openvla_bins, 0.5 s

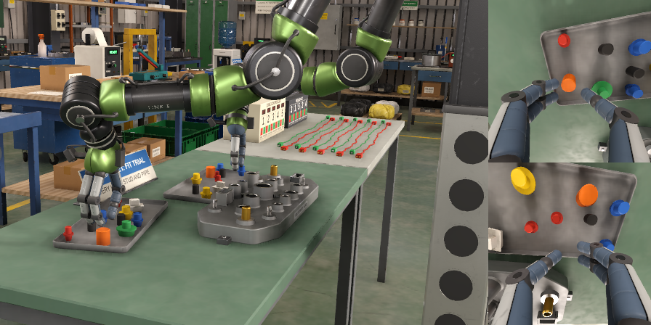R -22 1 1705, -3 96 29, 11 -28 95, 23, tips 0 -21 146, 12 19 147, -12 19 147. L -275 103 1186, -5 98 17, 36 -14 92, 33, tips 0 26 145, 12 -24 146, -12 -24 146. Base. Camera 430, 3 -98 -22

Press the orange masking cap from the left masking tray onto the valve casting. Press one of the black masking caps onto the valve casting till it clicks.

115 120 141 127 167 136 47 128 128 128 128 128 128 128 128 128 128 128 128 128 128 128 68 128 128 128 128 128 128 128 128 128 128 128 128
